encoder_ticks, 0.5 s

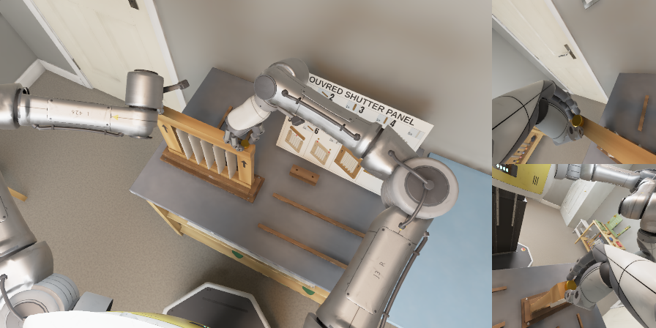R joints 96 44 -76 92 135 -71 -63, 583 -7 322, 0 0 -100, -56 83 0, 17, tips 15 31 134, 26 64 136, 6 65 136, -11 47 60. L joints 106 67 -103 123 70 -86 122, 639 265 322, 0 0 -100, -71 -70 0, 24, tips 15 -31 134, 25 -71 136, 7 -70 136, -11 -44 71. Torso joints 735. Base. Camera 184 -133 1100, 40 12 -91, 26 -97 -2
3141,2552,1182,3091,3585,1239,1336,17,15,31,134,26,64,136,6,65,136,-11,47,60,3249,2813,878,3444,2846,1075,3438,24,15,-31,134,25,-71,136,7,-70,136,-11,-44,71,735,0,0,2048

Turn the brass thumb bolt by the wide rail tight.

3140,2553,1181,3090,3584,1240,1337,1,13,53,128,24,52,132,6,57,132,-11,47,60,3248,2813,878,3443,2844,1079,3433,2,17,-49,129,24,-60,133,7,-60,132,-11,-44,69,735,0,0,2048
